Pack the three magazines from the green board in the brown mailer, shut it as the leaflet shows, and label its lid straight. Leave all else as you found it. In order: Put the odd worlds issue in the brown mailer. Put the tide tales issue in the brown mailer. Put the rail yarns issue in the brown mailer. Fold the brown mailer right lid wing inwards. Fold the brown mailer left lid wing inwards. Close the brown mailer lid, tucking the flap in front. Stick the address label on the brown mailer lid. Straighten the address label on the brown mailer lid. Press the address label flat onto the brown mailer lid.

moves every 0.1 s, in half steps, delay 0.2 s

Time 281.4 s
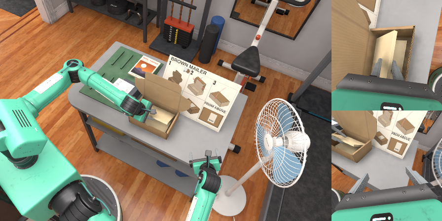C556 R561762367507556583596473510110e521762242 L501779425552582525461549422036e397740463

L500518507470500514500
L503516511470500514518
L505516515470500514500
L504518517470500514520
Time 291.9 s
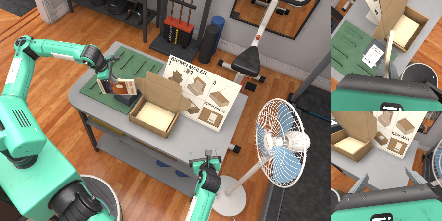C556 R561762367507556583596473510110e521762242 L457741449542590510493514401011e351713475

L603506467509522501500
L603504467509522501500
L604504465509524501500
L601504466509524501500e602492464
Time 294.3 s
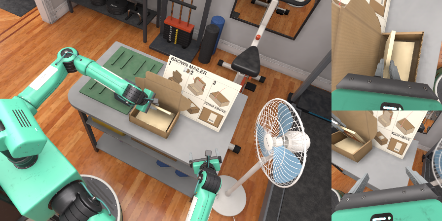C556 R561762367507556583596473510110e521762242 L503767431553581526461550422020e395721464

L486536477500498500505
L486540480
L491540485497500501507e507518497
L494534494485502505500
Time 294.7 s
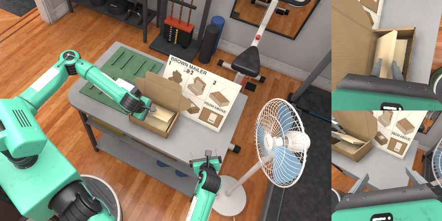C556 R561762367507556583596473510110e521762242 L501774426553581526462550422029e396724464

L498524503474500512513
L500518512469500516500
L503514511469500516512
L503514514470500514500
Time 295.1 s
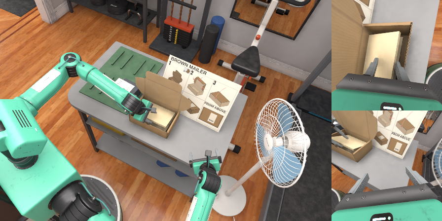C556 R561762367507556583596473510110e521762242 L501782426546588513458534416049e395729465

L504514517470500514522
L505520519471500513500
L502524515474500512500
L498514511484500507500
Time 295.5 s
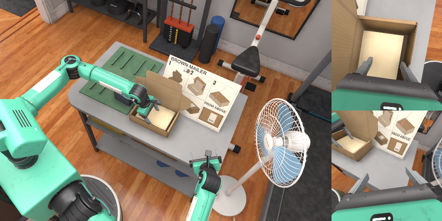C556 R561762367507556583596473510110e521762242 L502786429536593492456510411084e395735465

hold
L496502502500500500500
hold
hold
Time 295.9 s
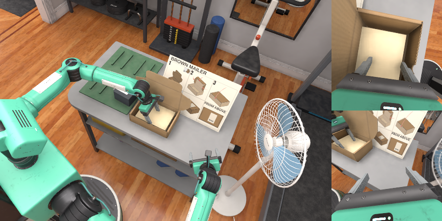C556 R561762367507556583596473510110e521762242 L502788431533593485456501410084e395737464

R500484531494490499500e521534565 L491482504
R502468562485482498500e540556630 L482462506
R503458584482476496500e549536661 L480440506
R501454590480474495500e549494657 L480418506
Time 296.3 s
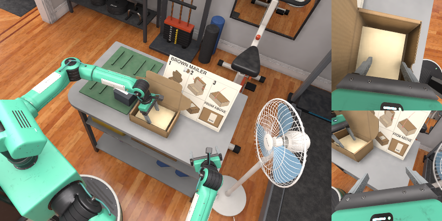C556 R562759373502560580595473518110e525768255 L501784431533593485456501410084e393735465

R502450593479472496500e545464652 L489402498503500499506
R503448591479472496500 L509398489
R505450592480472495500 L525404482504500500509
R505452592480472495500 L530406481506500499500
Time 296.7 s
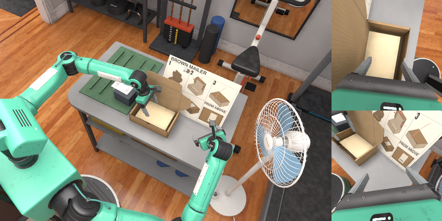C556 R563749393488572568588476542110e534762287 L499765431534593486456503410090e393725465

R498456588480472495491 L531404479506500499505
R488462582478470494500 L531404479506500499500
R478476571478470494484 L531404477506500499505
R469488563478472494500 L530406478
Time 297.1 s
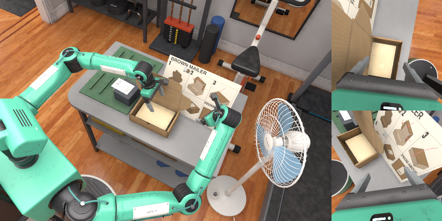C556 R563740412477582552575481564101e536745316 L507745427534594490456506411101e402713459

R462502554478472494478 L533408485504498498504
R453508546479470496500 L536412494506498499500
R449512541479470496476 L539434521504500498500
R450514540478470494500 L542470558
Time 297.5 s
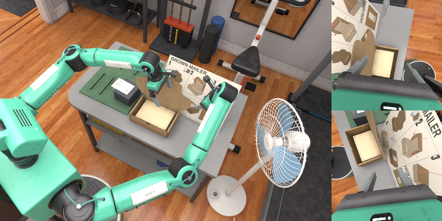C556 R556740424470590531558491581063e530732335 L515725424534594493456509410110e410702450

R460510532483478494500e463458560 L531496564501500498500
R476504516492490498500 L513502536
R494498499498498499500
hold
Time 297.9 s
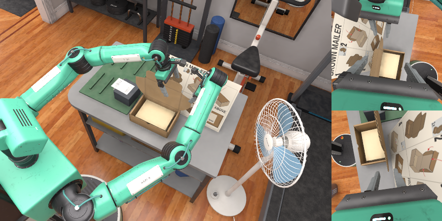C556 R548742431469594515544500590040e523725346 L522722434535593493456510411110e415700445

hold
hold
hold
R493500503 L496500502
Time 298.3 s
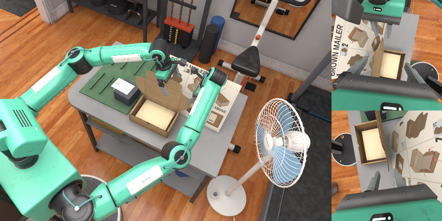C556 R548742431469594515544500590040e523725346 L522722434535593494456511411110e415700445

hold
hold
hold
R496520502 L495510497
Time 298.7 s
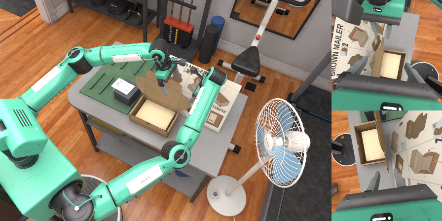C556 R548742431469594515544500590040e523725346 L522722434535593494456511411110e415700445

R493542507500500500496 L496522495
R489546510 L497528493
R487534506500500500464 L499526494
R490520501 L497524493
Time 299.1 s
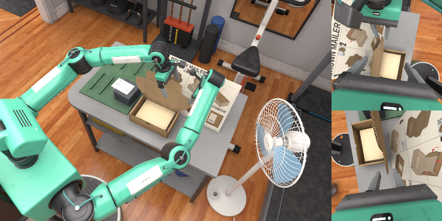C556 R547749433469594515544500590036e523729346 L522726433535593494456511411110e414703446

R494506499 L494522491
L489514484
L485504474
L481504465
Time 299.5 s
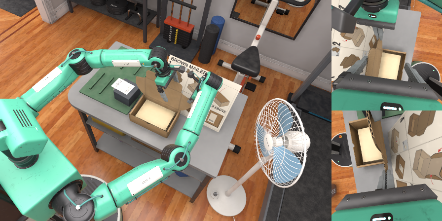C556 R546752433469594515544501590002e524731346 L521731432535593494456511411110e414705448

L479510461
R497498501500502500500 L478522459
L479536461
L483548471
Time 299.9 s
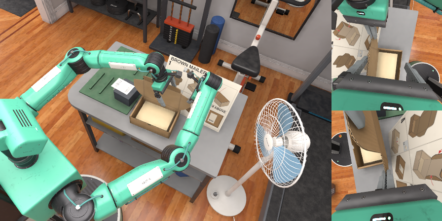C556 R546752433469594515543500590003e524731345 L518732425536593495456512411110e412705449

L486554480
L493550493e498524508
L496536500
L498484508
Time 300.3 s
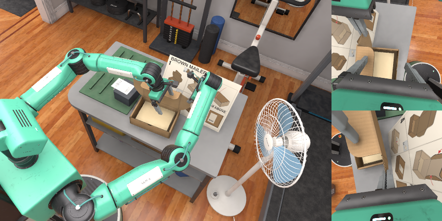C556 R546752433469594515543500590002e524731345 L515743420536593495456512411110e410710452

L496436518496500502500
L488416539493500503500
L473428556492500505494
L454460568493498503500
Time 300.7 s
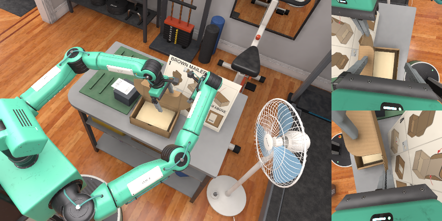C556 R546752433469594515544500590002e524731346 L515733424535593492456509411110e409705452

L438488570496498502494
L427504573496500502500
L427506570496502502494
L427506570496500502500
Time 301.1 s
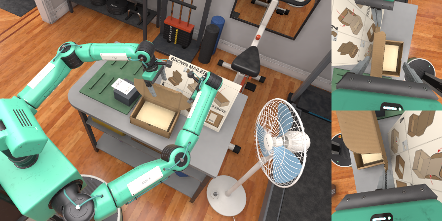C556 R546752433469594515544500590002e524731346 L503729439533594489456505410099e398706460

L429506569496500502495
L428506571
L429506569497500501493
L429508569496500502500
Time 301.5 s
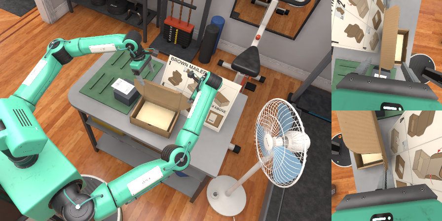C556 R546752433469594515544500590002e524731345 L488731455532594487456503410088e383710468

L433516567498500503479
L458542545499500502500
L485564521
L500548504
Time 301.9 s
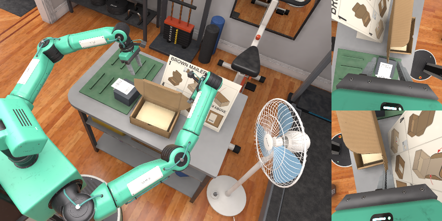C556 R546752433469594515544500590002e524731345 L475736468531594485456500410060e371715473

hold
hold
hold
hold
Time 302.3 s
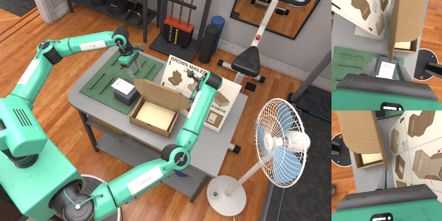C556 R546752433469594515544500590002e524731346 L475742469531594485456500410060e370718473

hold
R498498496 L499496497
R499498494 L501496494
hold
R499498494
hold
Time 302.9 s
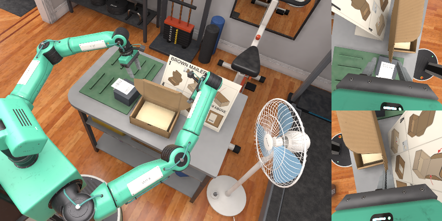C556 R546752433469594515544500590002e524731345 L475742469531594485456500410060e370718473

hold
L496520483500492500485
L494542471500488500476e491514504
L499548476500490500500
L506536487
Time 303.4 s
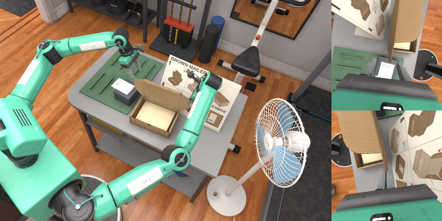C556 R546752433469594515544500590002e524731345 L475745466531594486459500409050e368719474

L506520494
L502506497
hold
L497498498501500498464
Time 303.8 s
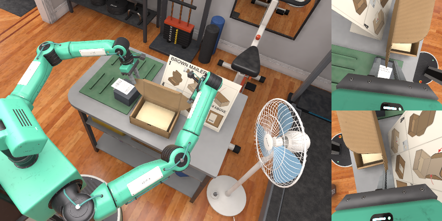C556 R546752433469594515544500590002e524731345 L476752464532594487462500408036e368721474

L498498499
hold
hold
R498498496500502500500 L498498496500498500500
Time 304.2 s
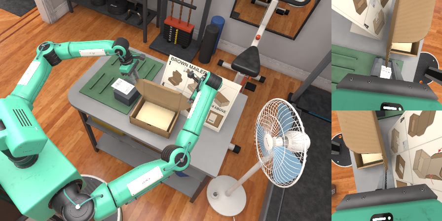C556 R546752433469594515544500590002e524731345 L476752464532594487462501408005e368721474

R495496492500510500500 L496498491500484500500
R493496489501520498500 L494498487500470500500
R492496486503530499500 L496498483500464500500
R491496485500534500500 L496498483500462500500
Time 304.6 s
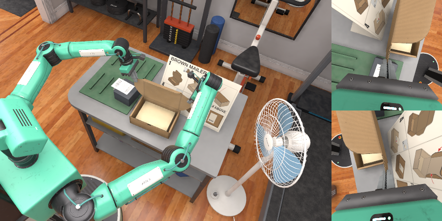C556 R546752432470594517549500587002e526734342 L475752463533594490469501405002e367721474

R489496487499538502500 L496498483500460500500
R488496488499538502500 L498498485500460500500
R488496488500538500500 L498498485499462502500
R487496490500538500500 L500498484499462502500
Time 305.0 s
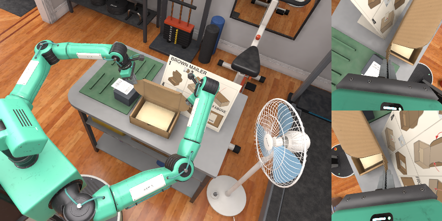C556 R544752430476594524570500572002e529739335 L475752460535594500498501400002e366718474

R487496490500538500500e503524483 L500498484500460500500
R486496492502538501500 L500498484500460500500
R486496492501538503500 L502498485500462500500
R486496492499538502500 L504496486500462500500
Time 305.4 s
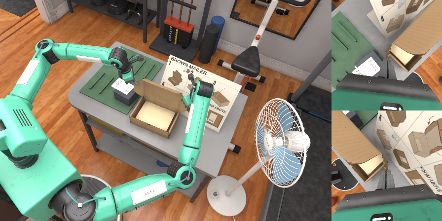C556 R542752428482594530585499552002e531743331 L475752457534594509523501403002e368717473

R485496493499540502500 L504498486500460500500
R484498495500540500500 L504498486500460500500
R484498495500538500500 L506498487500462500500
R486496496499538502500 L506498487500462500500e533484488
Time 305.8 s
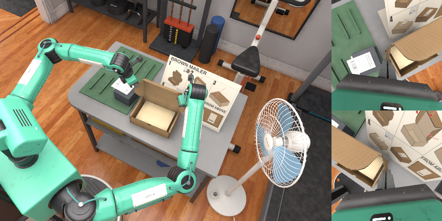C556 R539752427493594534597500522002e532746327 L477752454529594519553500415002e375713471

R486496496499538502500 L507498488500460500500
R485496498500540500500 L507498488501460498500
R487498499500540500500 L509498489501460498500
R487498499502538501500 L508498491501460498500
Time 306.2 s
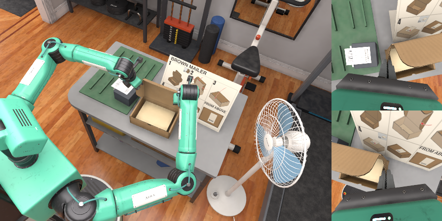C556 R536752426502594535600500494002e532747326 L479752452523594526575500434002e381710469

R484500495507536500500e495518504 L506500487508462495500
R481502488514534497500 L502504482514466492500
R482508480522530495500 L497508475521472489500
R483512473528524493500 L493512470527476486500
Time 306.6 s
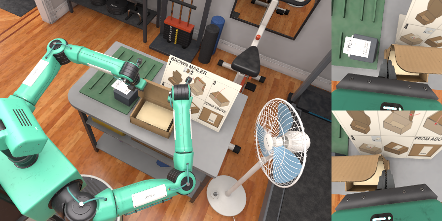C556 R532753426513592537595500468003e531751326 L481752449517592535590500457002e388709466

R487516471530516490500 L490516470530486486500
R490518470531510488500 L487520471532492487500
R492522471531504488500 L485524474533496488500
R492524471531502488500 L485524474532498487500
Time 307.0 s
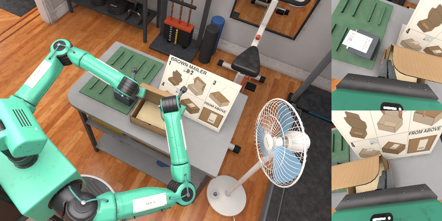C556 R529756421525581553590502456003e532761313 L480755443520582554595498469002e393707463

R492524474531502488500 L484526476532498487500e529498483
R491524476530502490500 L485526479531498488500e534484476
R493526477528502489500 L486528480531498488500e541474467
R495524478527502491500 L487526483528498489516e541470464
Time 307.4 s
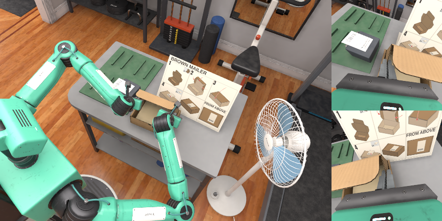C556 R526761416532564571590504456003e531771297 L478761438527564572595495468002e399705459

R497514486518502494500 L488514488516498493500e529476471
L489502487506500499500e514476481
R496500502 L485496467499514506500e504464482
L475496445496528514500e492464490
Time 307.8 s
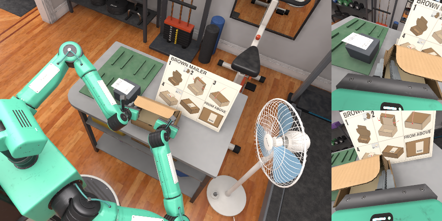C556 R526765413536550579590505456002e528776288 L477765434530550581595494468018e405699453

L455488458494534517500e461468514
L444480489494534517500e427470535
L452462510494534517500e405464540
L469448516494534517500e397476542
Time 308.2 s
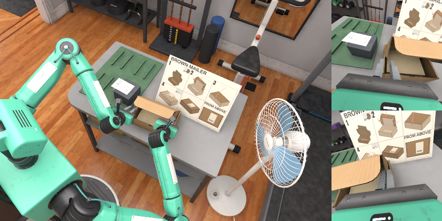C556 R526765413536550579590505456002e528776288 L470763426541556572586502450018e397691455

L488436519494536517500e397482538
L501434522494536517500e407484525
L516436519494534517500e426482513
L529442513494534517540e449486506
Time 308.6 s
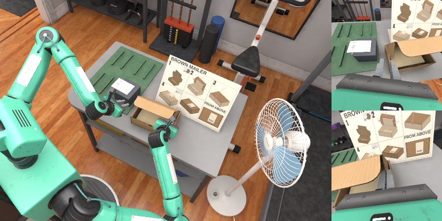C556 R526765413536550579590505456002e528777288 L465752430551564558569510428018e376685462

L546456505495534516500e482494503
L558472498493534515500e507502500
L564488492495536516500
L564498488495536516500
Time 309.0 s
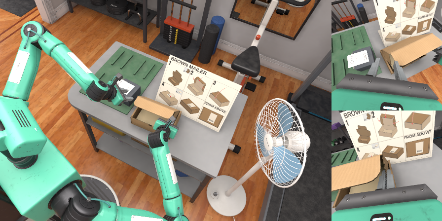C556 R526765413536550579590505456002e528777288 L473741432555573541547514413059e371683462

L564508483495536516500
L562514484495536516500
L555526482495534516500
L546534482495534516500
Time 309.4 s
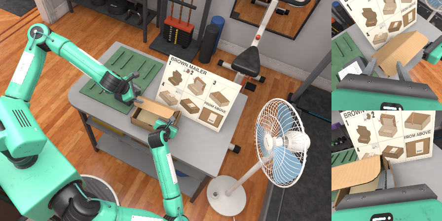C556 R526765413536550579590505456002e528777288 L487742429553581524521515403058e380687461

L529530487495536516500
L515522495493532515500
L506512499496520510500
L500504500
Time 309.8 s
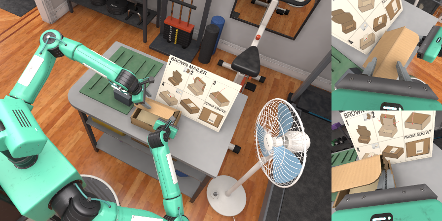C556 R526765413536550579590505456002e528777288 L496748426547588507493511401058e387694461

hold
hold
hold
hold
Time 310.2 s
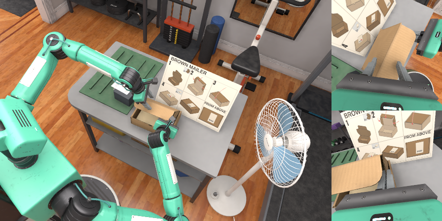C556 R526765413536549579590505456002e528777288 L497749426545589503487510401059e388695462

L494500501
hold
L496500502
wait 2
R496498495499500502516 L503502499499514506500
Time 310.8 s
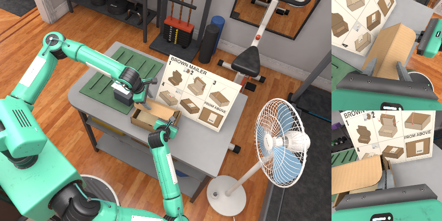C556 R526765413536549579590505456002e528777288 L497749426545589503487510401059e388695462

R494496487498498503500 L508506495496530514500
R483494463489488507500 L510514492495534516500
R480494441479478511500 L507518488494530513500
R517494438476474513500 L504520486498520508500e522518495
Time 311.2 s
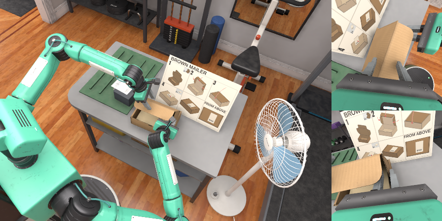C556 R524765409532553578591506459018e529775285 L498751426537593494470506405058e391699461

R562498453474474515500 L502518489e512506496
R582500492474474515500 L501512494
R581502533474474515482
R565506563474474515500 L502502501
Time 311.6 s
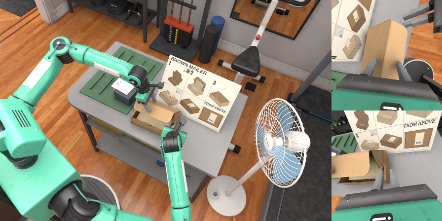C556 R534765401511570571597509475018e533764277 L499754424533594490462503408058e394701461

R551508578476474513500
R538508587474474512500
R529510590474474512500
R516516592474476512500
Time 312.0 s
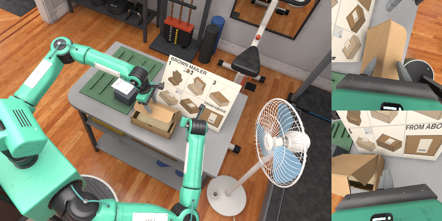C556 R546767414492581559598516491000e535761294 L499754424533594490462503408059e394701460

R500522592474476512500
R474528585474474512500
R451534573475474510500
R429538555475476510500
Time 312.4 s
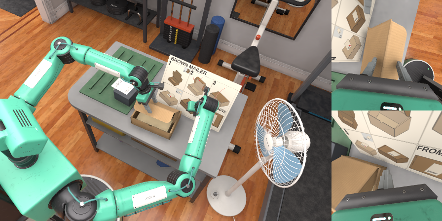C556 R548772436471589536596528508000e529748333 L499754424533594490462503408059e394701460

R418538539478478510500
R414536534487488506500
R417534529494496501500 L498502499
R425532511 L498516496
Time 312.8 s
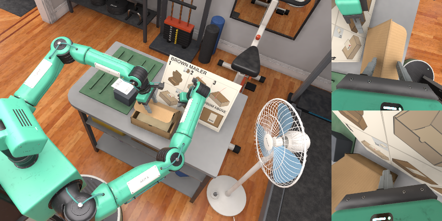C556 R532780446460590517591537517000e518746351 L499754424533594490462503408059e394701460

R441526497 L496530495
R467516492 L498540499506500499500
R487506494 L500542504509502496500
L501544506515502495500
